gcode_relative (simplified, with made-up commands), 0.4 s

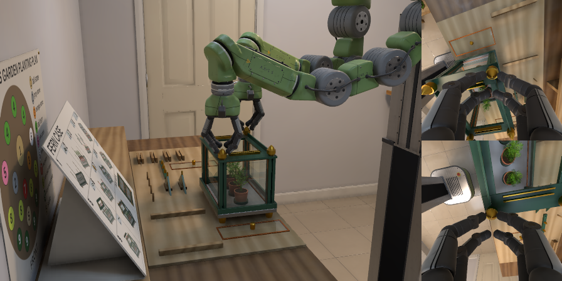R 513 -69 227, -1 -9 -100, 99 -16 0, 17, tips 18 -17 146, 18 16 146, -18 10 144, -18 -9 144. L 653 150 227, -3 -8 -100, 95 -31 0, 17, tips 19 17 146, 18 -17 146, -18 -9 143, -18 10 143. Base. Camera 942 1194 550, -23 -93 -27, -97 24 -1

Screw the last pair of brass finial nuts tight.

T1 G91 G1 X12.8 Y4.4 Z0.2 A0.0 B0.3 C46.0 S27.3
T1 M100 (thumb) 0.0 -1.2 1.3
T1 M100 (index) 0.0 0.5 -0.4
T1 M100 (middle) 0.0 5.6 1.9
T1 M100 (ring) 0.0 -6.3 2.0
T2 G91 G1 X12.8 Y1.5 Z0.6 A-0.2 B0.0 C46.0 S27.6
T2 M100 (thumb) 0.0 1.2 1.0
T2 M100 (index) 0.0 -0.5 0.0
T2 M100 (middle) 0.0 -5.3 2.1
T2 M100 (ring) 0.0 5.3 2.1
